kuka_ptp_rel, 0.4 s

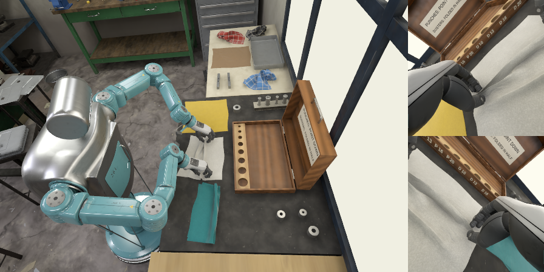R joints 89 6 -98 98 -142 89 -79, 504 41 13, 2 0 -100, 100 -6 2, 13, tips 16 36 122, 21 58 124, 4 70 124. L joints 91 61 -100 121 37 -60 74, 517 244 13, 2 0 -100, -100 6 -2, 12, tips 16 -35 122, 20 -57 123, 4 -67 124. Torso joints 221. Base. Camera 663 -535 1005, -12 63 -77, 99 4 -12

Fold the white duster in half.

R: PTP_REL {A1 0.05, A2 0.03, A3 0.04, A4 0.02, A5 0.08, A6 0.01, A7 -0.04}
R: GRIP(36.6)
R: SET_thumb({thumb_x -0.4, thumb_y -11.9, thumb_z 1.3})
R: SET_index({index_x 0.5, index_y 14.0, index_z 1.5})
R: SET_middle({middle_x -0.2, middle_y 7.6, middle_z 2.0})
L: PTP_REL {A1 -0.02, A2 0.03, A3 -0.01, A4 -0.05, A5 0.02, A6 0.07, A7 -0.05}
L: GRIP(36.5)
L: SET_thumb({thumb_x -0.5, thumb_y 12.0, thumb_z 1.1})
L: SET_index({index_x 0.1, index_y -14.6, index_z 1.0})
L: SET_middle({middle_x -0.1, middle_y -7.8, middle_z 0.7})
